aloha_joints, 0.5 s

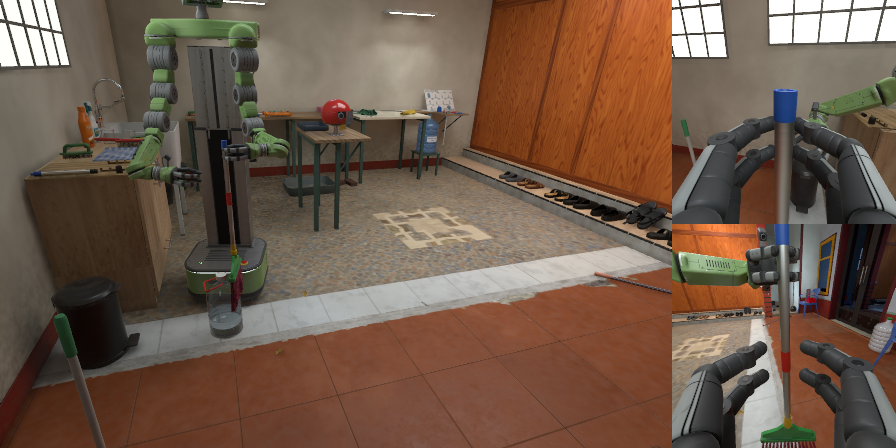R joints 3 15 18 30 117 -111 8, 494 26 871, -3 99 -13, 100 3 0, 36, tips 18 -26 146, 18 26 147, -18 25 146, -18 -26 146. L joints 32 -8 23 72 130 -119 37, 491 162 983, 43 -90 0, -90 -43 0, 14, tips 18 15 146, 18 -15 146, -18 -15 146, -18 15 146. Torso joints 774. Base. Camera 2139 560 1347, -92 5 -39, 4 100 2
[0.566, -0.146, 0.393, 1.261, 2.271, -2.083, 0.641, 0.11, 0.018, 0.015, 0.146, 0.018, -0.015, 0.146, -0.018, -0.015, 0.146, -0.018, 0.015, 0.146, 0.060, 0.260, 0.320, 0.516, 2.045, -1.941, 0.145, 0.28, 0.018, -0.026, 0.146, 0.018, 0.026, 0.147, -0.018, 0.025, 0.146, -0.018, -0.026, 0.146, 0.774, 0.000, 0.000, 0.000]

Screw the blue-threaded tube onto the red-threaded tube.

[0.568, -0.064, 0.248, 1.120, 2.213, -1.988, 0.386, 0.00, 0.018, -0.011, 0.132, 0.018, 0.023, 0.125, -0.018, 0.020, 0.125, -0.018, -0.020, 0.125, 0.344, -0.043, 0.736, 0.786, 1.900, -2.288, 0.592, 0.16, 0.018, -0.018, 0.144, 0.018, 0.013, 0.144, -0.018, 0.013, 0.143, -0.018, -0.013, 0.143, 0.776, 0.000, 0.000, 0.000]
